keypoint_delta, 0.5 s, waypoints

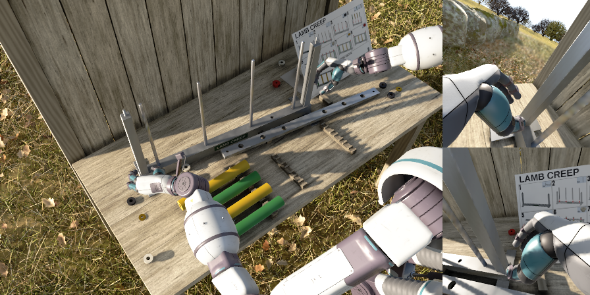R 356 1199 1215, -57 79 -25, -39 0 92, 46, tips 21 25 153, 30 91 155, 6 91 154. L -313 1211 811, -33 58 75, 92 1 40, 42, tips 21 -27 153, 34 -89 154, 9 -89 154. Base. Camera 1326, -3 80 60, 100 4 0

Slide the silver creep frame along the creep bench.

R456500478t500500500i500500500m500499500 L481499545503499503495499499t500499500i500500500 B500500500
